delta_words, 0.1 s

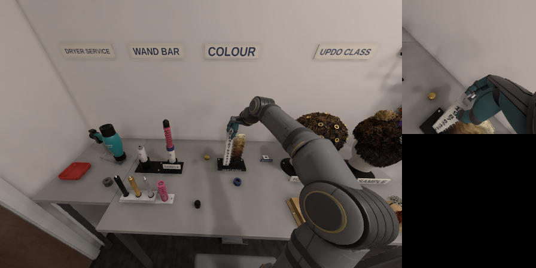R 138 363 514, -21 98 -2, -10 0 99, 31, tips 11 17 105, 18 61 106, 3 60 106. Base. Camera 577, 0 58 82, 100 0 0

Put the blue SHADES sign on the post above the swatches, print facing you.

R right 0 open 11t501496500i500505500m500506500 B500500500
